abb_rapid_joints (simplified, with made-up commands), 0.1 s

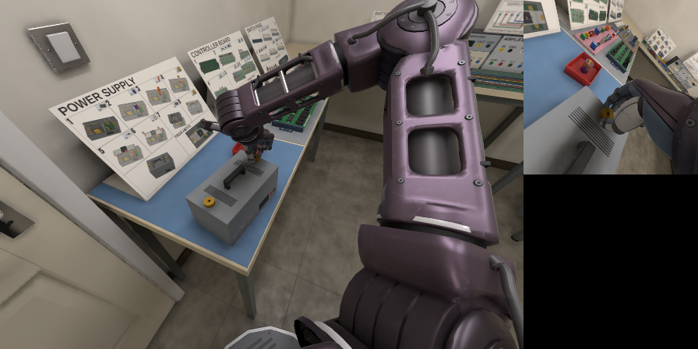R joints 132 42 -137 117 77 -81 123, 483 -237 130, 0 1 -100, 58 -81 -1, 16, tips 11 25 104, 20 54 105, 5 55 105, -8 35 47, -18 35 43. Torso joints 600. Base. Head -31 46. Camera 120 -43 482, 60 -36 -72, -51 -86 0
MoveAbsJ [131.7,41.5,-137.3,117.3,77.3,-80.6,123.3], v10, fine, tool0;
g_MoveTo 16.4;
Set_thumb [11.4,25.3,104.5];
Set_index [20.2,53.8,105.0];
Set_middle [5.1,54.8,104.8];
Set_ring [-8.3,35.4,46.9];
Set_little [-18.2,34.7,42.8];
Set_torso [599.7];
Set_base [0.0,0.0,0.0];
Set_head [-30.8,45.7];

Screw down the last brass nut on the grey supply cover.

MoveAbsJ [132.4,39.3,-139.0,116.1,79.7,-80.9,126.8], v100, fine, tool0;
g_MoveTo 1.5;
Set_thumb [14.9,39.3,100.3];
Set_index [18.8,46.1,102.5];
Set_middle [5.1,48.0,102.1];
Set_ring [-8.3,35.6,46.6];
Set_little [-17.9,34.7,42.8];
Set_base [-0.1,0.2,0.0];
